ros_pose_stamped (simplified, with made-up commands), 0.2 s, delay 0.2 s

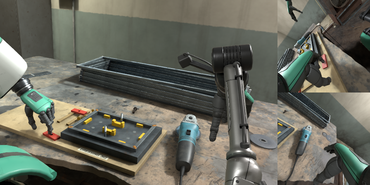R 608 -347 204, 0 2 -100, 100 5 0, 96, tips 15 -12 123, 21 106 124, 4 106 125, -13 107 122, -28 104 102. L 479 218 38, 15 1 -99, -21 98 -2, 36, tips 15 -11 124, 15 -81 125, 7 -44 75, -10 -41 66, -21 -39 59. Base. Camera 6 -509 500, 77 53 -35, 59 -80 7
right_pose: {position: {x: 0.6080, y: -0.3467, z: 0.2038}, orientation: {x: -0.691, y: -0.723, z: -0.005, w: 0.006}}
right_gripper: {position: 0.0960}
right_thumb: {thumb_x: 0.0150, thumb_y: -0.0121, thumb_z: 0.1231}
right_index: {index_x: 0.0211, index_y: 0.1057, index_z: 0.1242}
right_middle: {middle_x: 0.0040, middle_y: 0.1063, middle_z: 0.1253}
right_ring: {ring_x: -0.0125, ring_y: 0.1067, ring_z: 0.1216}
right_little: {little_x: -0.0281, little_y: 0.1044, little_z: 0.1022}
left_pose: {position: {x: 0.4787, y: 0.2185, z: 0.0383}, orientation: {x: -0.107, y: 0.991, z: -0.001, w: 0.077}}
left_gripper: {position: 0.0361}
left_thumb: {thumb_x: 0.0151, thumb_y: -0.0113, thumb_z: 0.1243}
left_index: {index_x: 0.0154, index_y: -0.0811, index_z: 0.1255}
left_middle: {middle_x: 0.0066, middle_y: -0.0437, middle_z: 0.0746}
left_ring: {ring_x: -0.0101, ring_y: -0.0406, ring_z: 0.0655}
left_little: {little_x: -0.0213, little_y: -0.0388, little_z: 0.0594}
base: {forward: 0.0000, left: 0.0000, turn_left: 0.000}

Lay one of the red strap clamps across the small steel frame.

right_pose: {position: {x: 0.6089, y: -0.3463, z: 0.2033}, orientation: {x: -0.691, y: -0.723, z: -0.004, w: 0.006}}
right_thumb: {thumb_x: 0.0149, thumb_y: -0.0120, thumb_z: 0.1231}
left_pose: {position: {x: 0.5038, y: 0.2334, z: 0.0362}, orientation: {x: -0.107, y: 0.991, z: 0.003, w: 0.075}}
left_gripper: {position: 0.0350}
left_thumb: {thumb_x: 0.0152, thumb_y: -0.0117, thumb_z: 0.1243}
left_index: {index_x: 0.0153, index_y: -0.0791, index_z: 0.1257}
left_ring: {ring_x: -0.0102, ring_y: -0.0405, ring_z: 0.0657}
left_little: {little_x: -0.0209, little_y: -0.0389, little_z: 0.0594}
base: {forward: 0.0000, left: -0.0001, turn_left: 0.000}
